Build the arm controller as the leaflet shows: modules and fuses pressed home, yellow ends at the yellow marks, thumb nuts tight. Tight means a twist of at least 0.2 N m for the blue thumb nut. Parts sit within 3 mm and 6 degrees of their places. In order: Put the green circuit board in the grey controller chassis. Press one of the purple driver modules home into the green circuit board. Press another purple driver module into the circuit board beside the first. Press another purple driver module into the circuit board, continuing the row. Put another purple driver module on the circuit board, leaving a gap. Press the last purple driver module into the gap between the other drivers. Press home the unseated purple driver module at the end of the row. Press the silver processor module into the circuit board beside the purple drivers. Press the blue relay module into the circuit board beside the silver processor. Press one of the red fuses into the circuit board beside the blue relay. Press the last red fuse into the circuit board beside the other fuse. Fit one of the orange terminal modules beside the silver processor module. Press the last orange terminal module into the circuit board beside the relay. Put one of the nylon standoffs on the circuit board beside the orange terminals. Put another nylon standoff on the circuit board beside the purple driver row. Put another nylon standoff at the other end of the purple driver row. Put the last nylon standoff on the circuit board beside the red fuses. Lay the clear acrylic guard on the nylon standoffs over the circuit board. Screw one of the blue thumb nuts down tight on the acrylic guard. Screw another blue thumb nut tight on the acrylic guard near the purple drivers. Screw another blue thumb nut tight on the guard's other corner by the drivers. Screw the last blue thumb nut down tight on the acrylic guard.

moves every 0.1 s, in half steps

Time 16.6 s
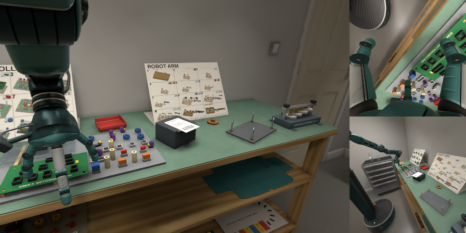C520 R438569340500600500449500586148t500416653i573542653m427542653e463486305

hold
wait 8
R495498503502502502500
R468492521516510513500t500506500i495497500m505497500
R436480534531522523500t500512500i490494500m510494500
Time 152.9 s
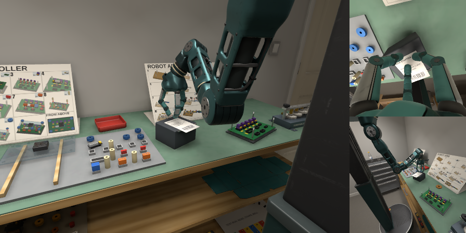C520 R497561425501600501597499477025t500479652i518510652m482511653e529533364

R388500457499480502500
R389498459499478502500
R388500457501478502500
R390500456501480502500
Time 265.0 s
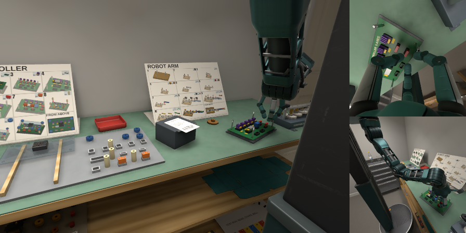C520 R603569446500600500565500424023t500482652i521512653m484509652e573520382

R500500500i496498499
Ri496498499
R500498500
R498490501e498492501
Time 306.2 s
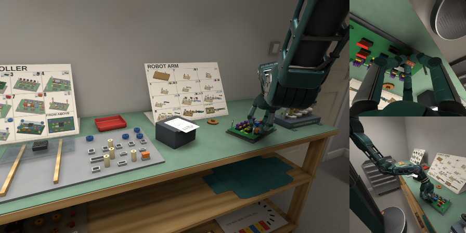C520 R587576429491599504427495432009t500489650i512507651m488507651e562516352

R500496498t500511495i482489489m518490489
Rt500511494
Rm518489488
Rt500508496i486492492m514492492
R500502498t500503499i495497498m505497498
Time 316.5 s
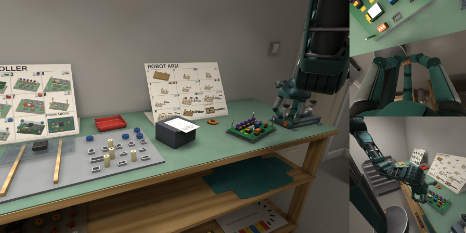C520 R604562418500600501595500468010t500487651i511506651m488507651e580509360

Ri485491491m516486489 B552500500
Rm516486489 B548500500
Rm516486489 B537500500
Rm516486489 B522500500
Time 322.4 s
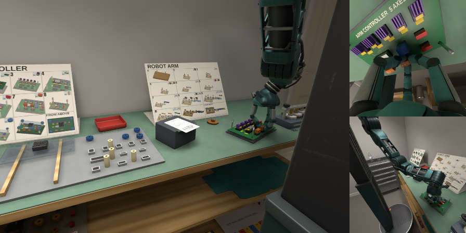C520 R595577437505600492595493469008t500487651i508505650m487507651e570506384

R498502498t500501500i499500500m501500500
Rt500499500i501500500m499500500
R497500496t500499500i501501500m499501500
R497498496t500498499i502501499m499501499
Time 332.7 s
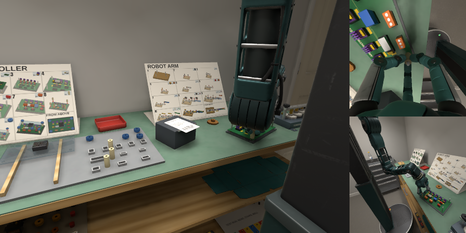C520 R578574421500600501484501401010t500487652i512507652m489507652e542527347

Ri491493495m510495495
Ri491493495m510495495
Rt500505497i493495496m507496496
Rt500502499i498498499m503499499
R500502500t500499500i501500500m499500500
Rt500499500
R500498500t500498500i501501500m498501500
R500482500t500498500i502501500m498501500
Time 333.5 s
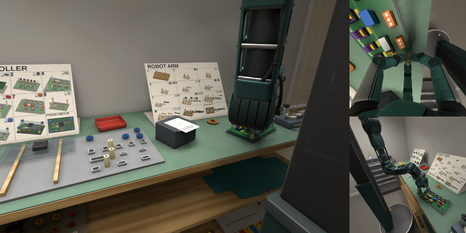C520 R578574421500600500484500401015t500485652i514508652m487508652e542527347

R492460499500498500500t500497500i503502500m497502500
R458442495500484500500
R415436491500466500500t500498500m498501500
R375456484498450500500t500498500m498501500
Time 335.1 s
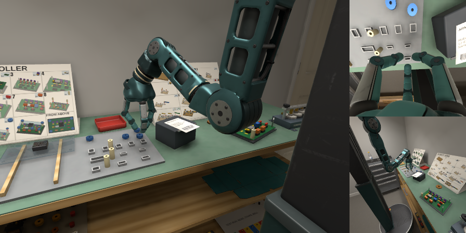C520 R470561391501600501600499492024t500480653i517510652m483510652e531527344

R380500443498436502500
R404500453498446502500
R433500466498462502500
R464500482498480502500
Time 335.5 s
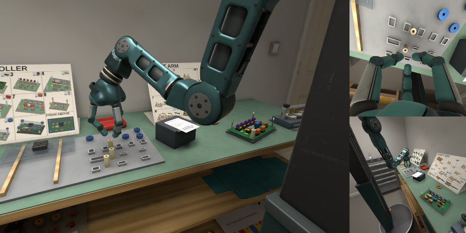C520 R452561382501600501596499527024t500480653i517510652m483510652e520525350

R489498494498492502500
hold
hold
R500516500
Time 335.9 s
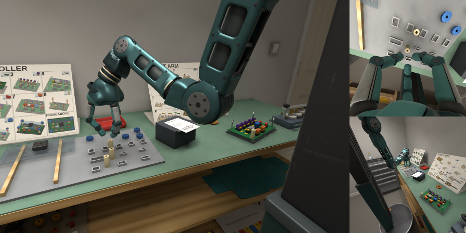C520 R451561381500600500596500528024t500480653i517510652m483510652e519525350

R500532500
R500544498
R502550500
R502548500
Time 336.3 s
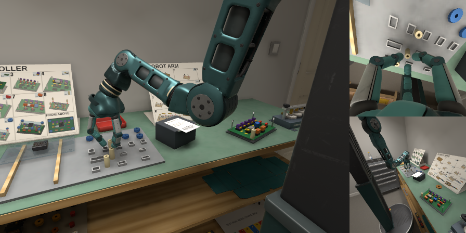C520 R451571381501600500596500528024t500480653i517510652m483510652e521526349

R502540500
R500528498
R500518500
R500508500500500502500
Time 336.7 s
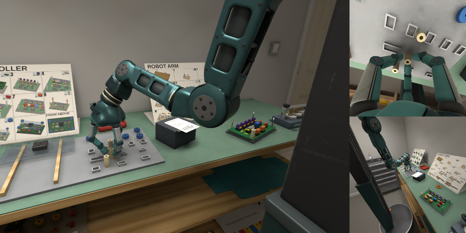C520 R451576381500600500596500528024t500480653i517510652m483510652e522526348

R500502500
hold
hold
R500498500t500505500i496498500m504498500
hold
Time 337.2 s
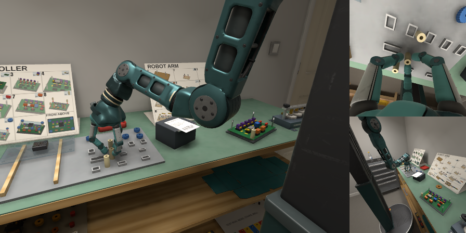C520 R451576381499600500596500528020t500482653i516509652m484509652e522526348

R500498500t500505500i496498500
Rt500505500i496498500m504498500
Rt500505500i496498500m504498500
R500498500t500501500i496498500m502499500
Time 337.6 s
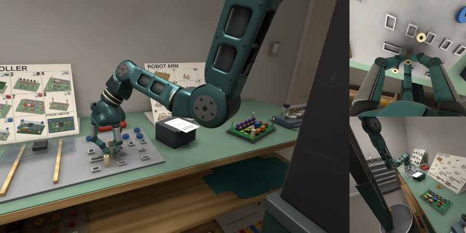C520 R451576381500600500596500528013t500487653i513507653m487508653e522526348

R500494500t500503498i496498498m504498498
R500486500t500507496i492496495m508495495
R500474500t500510495i489494493m511493493
R503460504500502500500
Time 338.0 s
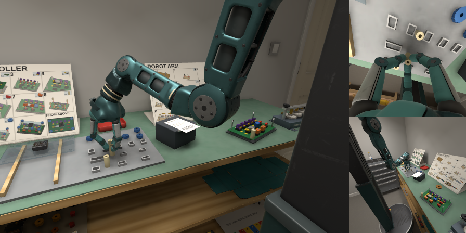C520 R451572381500600500596500528010t500487652i512507652m488507652e522526348

R521442516500512500500
R543426533500526500500t500508496
R573428554498542498500
R596444570498554498500
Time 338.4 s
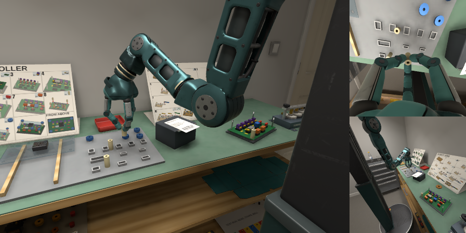C520 R463557390499600500600501505010t500488652i512507652m488507652e524526349

R610468577500560498500
R616490578502562498500
R620500577500562498500
R622502575500562498500
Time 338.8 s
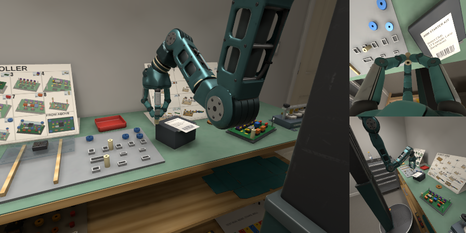C520 R488554407499600499592501460010t500488652i512507652m488507652e531527348

R628502574502562498500
R631502571502562498500
R635500569502562498500
R639500568502562498500
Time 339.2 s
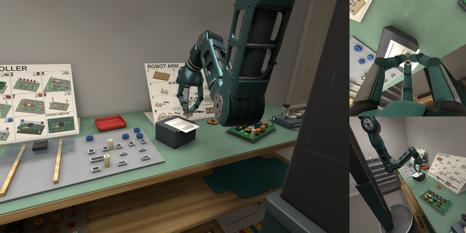C520 R516554422498600500564501423010t500488652i512507652m488507652e535527349

R642502563500562498500
R643502559500562498500
R647502556501562496500
R644502551501560496500
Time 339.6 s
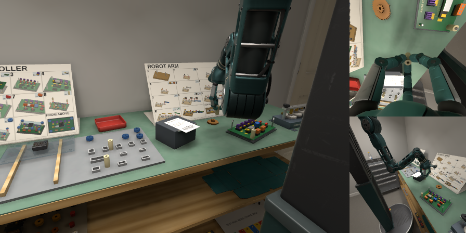C520 R547554434499600500523500403010t500488652i512507652m488507652e540526357

R617500537502548498500
R584500525502534498500
R545500514502520498500
hold
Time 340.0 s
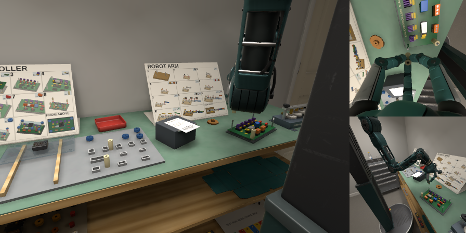C520 R563554439499600501501501400010t500488652i512507652m488507652e545524363

R500502500500500498500
hold
R500500500500500498500
hold
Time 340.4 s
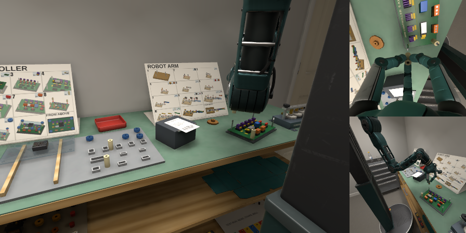C520 R562554439500600501501501400010t500488652i512507652m488507652e545524363

hold
R498508500
R498516500
R500520500
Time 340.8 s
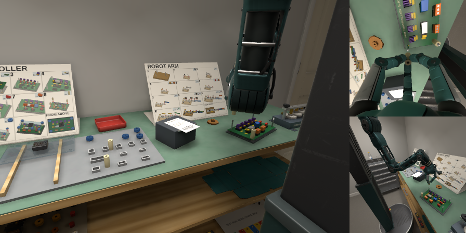C520 R562557439500600500501500400010t500488652i512507652m488507652e544524363

R500518500
R500510500i490496495m511493494
hold
hold
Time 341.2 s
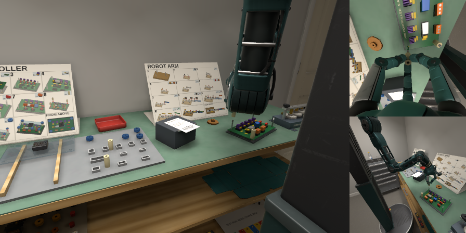C520 R562559439500600500501500400010t500488652i512507652m488507652e544524362

R500510500
R500520500
R500522498
R500518500
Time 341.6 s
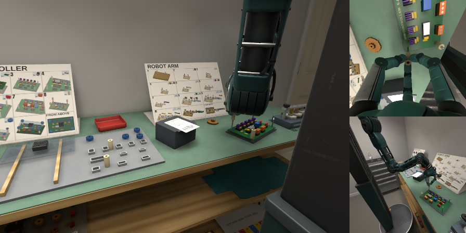C520 R562562439500600500501500400010t500488652i512507652m488507652e544524361

R500514500i490496494
R500510500i490496494
R500506500i490496495
Ri490496495
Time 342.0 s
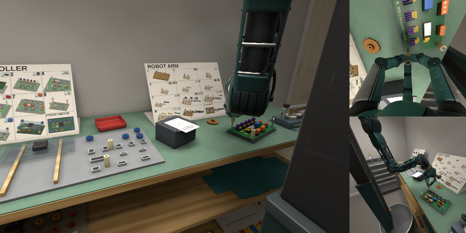C520 R562564439500600501501501400010t500488652i512507652m488507652e543525360

Ri490496495
Ri490496495
R500500500i490496495
R500506500i490496495
R500512500i490496495
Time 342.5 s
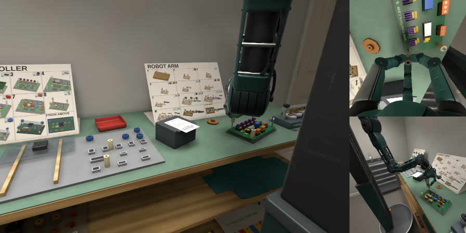C520 R562565439500600501501501400010t500488652i512507652m488507652e543525360

R500522500i490496495m511493493
R500534498i490496495
R500536500i490496495
R500532500i490496496m511493494
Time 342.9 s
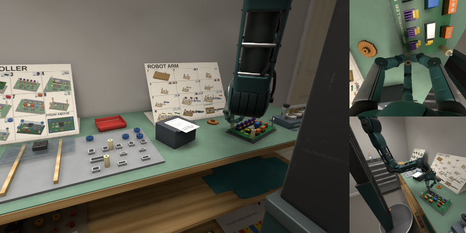C520 R562572439500600500501500400010t500488652i512507652m488507652e543525359

R500524500i490496495m511493494
R500516500i490496495m511493494
Ri490496495
Ri490496495m511493494
Ri490496495m511493494
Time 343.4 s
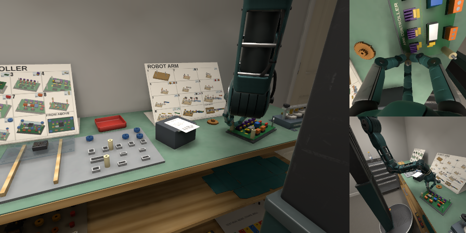C520 R562574439500600501501501400010t500488652i512507652m488507652e543525359

Ri490496495m511493494
Rt500506498i492497497m508495496
Rt500502499i497499499m503498499
R500502500t500499500i501500500m499500500
Rt500499500i501501500m499501500
R500498500t500498500i502501500m498501500
R500482500t500498500i502501500m498501500
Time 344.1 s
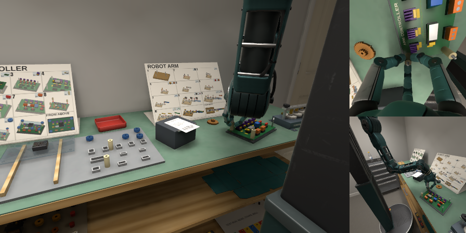C520 R562574439500600500501500400015t500485653i514508652m485508652e543525359

R494464499500496500500t500497500i503501500m497501500
R464446494500484500500t500496500i502501500m498501500
R426438487500472500500
R388454476498456500500i501501500
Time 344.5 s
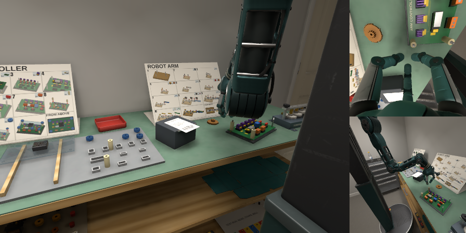C520 R552562437500600501517501401021t500481653i516509652m483510652e541525358

R362478469498444500500
R351494462498440502500
R350498459498440502500
R356500455498440502500
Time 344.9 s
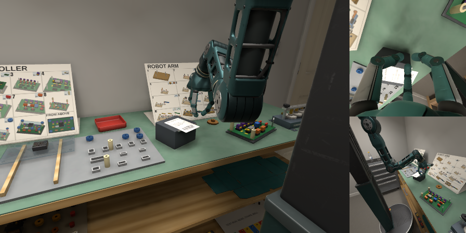C520 R520561429500600500558500418022t500481653i516509652m483510652e536526353

R357500451500438502500
R358502449500438502500
R360502445498438502500
R365500442498438502500
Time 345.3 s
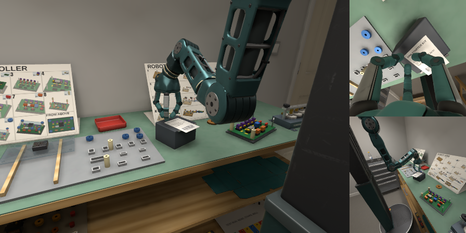C520 R490561417501600500588500453022t500481653i516509652m483510652e531526352

R369500443498440502500
R373500440498440502500
R377500439498438502500
R381500439498438502500
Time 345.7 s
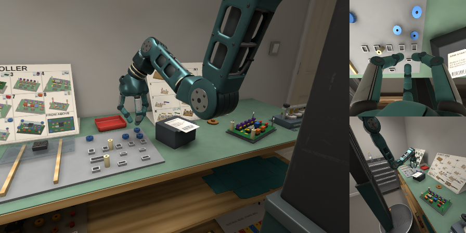C520 R463561404500600500600500497022t500481653i516510652m483510652e522525356

R389500441498440502500
R412500451498452502500
R439500467498466502500
R468500483500482500500
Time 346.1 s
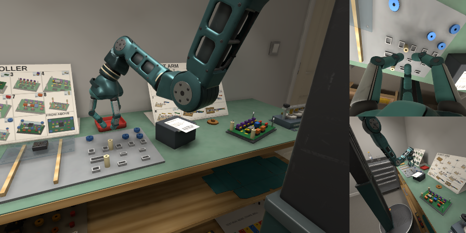C520 R446561395500600500596500528022t500481653i516510652m483510652e512522359

R491500494
R500500500
R500500500498500502500
hold
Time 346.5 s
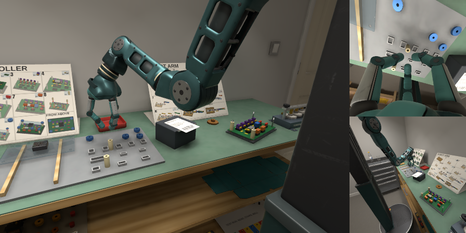C520 R446561395500600500596500529022t500481653i516510652m483510652e511521359

hold
R500514502t500499500i501501500m499501500
R500530500
R500544500t500499500
